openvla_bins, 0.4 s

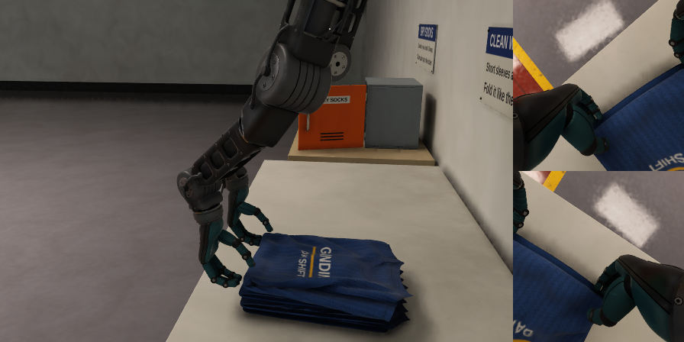R 14 163 1348, 77 64 1, -60 72 35, 34, tips 15 22 124, 21 71 125, 4 72 125, -13 71 122. L -31 218 1159, 77 64 0, 60 -72 -35, 35, tips 15 -22 124, 21 -72 125, 4 -74 125, -13 -72 122. Base. Camera 1419, 0 -96 -27

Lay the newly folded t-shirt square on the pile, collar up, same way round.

109 115 129 128 128 128 107 128 125 128 128 132 128 128 131 128 128 132 128 109 116 129 128 128 128 107 128 131 128 128 124 128 128 125 128 128 125 128 128 128 128
